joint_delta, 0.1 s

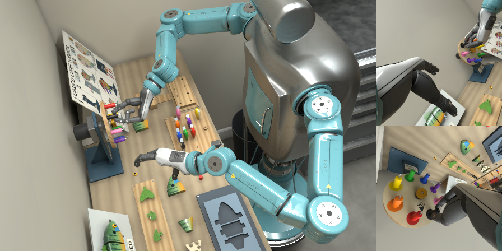R joints 84 35 -81 111 27 -55 -66, 613 -66 259, 100 0 1, 1 71 -71, 5, tips 15 32 124, 16 59 126, 7 45 63. L joints 83 67 -73 124 47 -39 44, 535 186 264, 45 -25 -86, -74 43 -51, 96, tips 15 12 123, 21 -106 124, 4 -106 125. Torso joints 332. Base. Camera 550 783 1182, -13 -61 -78, -95 29 -8

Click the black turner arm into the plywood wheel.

R498504501514496491505502t500498499i499502499m500500500 B500500500
